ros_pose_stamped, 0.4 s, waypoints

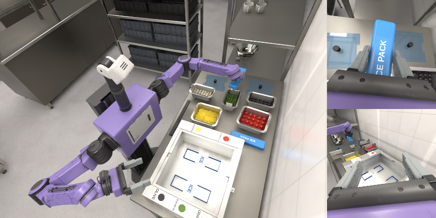R 364 -213 381, 50 85 -16, 86 -47 19, 94. L 394 694 166, -4 71 -71, 100 6 1, 55. Base. Camera 669 -314 1072, -47 44 -77, 79 59 -15
right_pose: {position: {x: 0.3641, y: -0.2129, z: 0.3807}, orientation: {x: -0.623, y: -0.438, z: -0.591, w: 0.266}}
right_gripper: {position: 0.0940}
left_pose: {position: {x: 0.3938, y: 0.6941, z: 0.1661}, orientation: {x: -0.632, y: -0.673, z: -0.265, w: 0.278}}
left_gripper: {position: 0.0546}
base: {forward: 0.0000, left: 0.0000, turn_left: 0.000}

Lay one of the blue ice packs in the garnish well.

right_pose: {position: {x: 0.3639, y: -0.2134, z: 0.3806}, orientation: {x: -0.623, y: -0.437, z: -0.591, w: 0.266}}
left_pose: {position: {x: 0.4138, y: 0.5290, z: 0.1794}, orientation: {x: -0.731, y: -0.565, z: -0.304, w: 0.233}}
left_gripper: {position: 0.0443}
